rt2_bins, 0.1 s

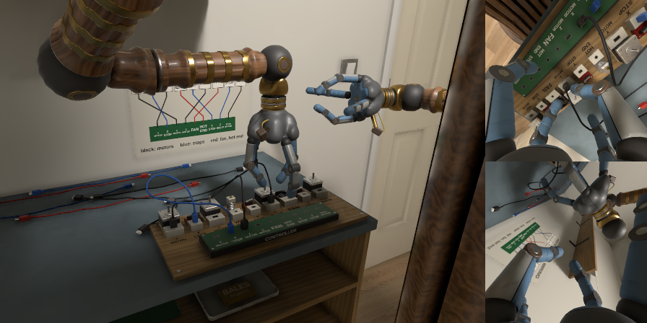R 583 -268 253, 33 94 0, 0 0 100, 23, tips 0 -21 179, 146 0 157, 0 21 179, -146 0 157. L 495 -56 86, -4 1 -100, 0 100 1, 31, tips 0 25 179, 85 0 179, 0 -25 179, -85 0 179. Base. Camera -176 386 451, 82 -44 -37, -47 -88 1

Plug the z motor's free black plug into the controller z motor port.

0 128 128 128 128 128 128 225 128 128 128 128 128 128 128 128 128 128 128 128 129 128 138 128 125 128 215 128 128 128 128 128 128 128 128 128 128 128 128 128 128 128
